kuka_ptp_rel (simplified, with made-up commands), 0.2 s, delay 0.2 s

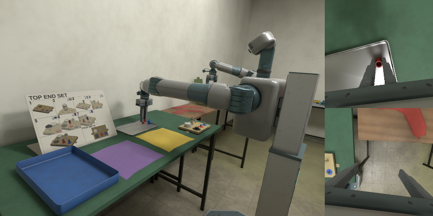R joints 114 64 -99 86 -81 103 -158, 589 -520 232, 0 0 -100, 0 -100 0, 128. L joints 91 11 -101 49 -82 82 -143, 786 111 30, 0 0 -100, 0 -100 0, 20. Torso joints 636. Base. Camera -190 1039 448, 63 -74 -23, -74 -66 8

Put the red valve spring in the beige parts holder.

R: PTP_REL {A1 0.04, A2 0.03, A3 0.01, A4 0.06, A5 0.01, A6 0.03, A7 0.03}
L: PTP_REL {A1 2.58, A2 1.35, A3 0.63, A4 5.75, A5 0.63, A6 1.63, A7 4.28}
L: GRIP(9.5)
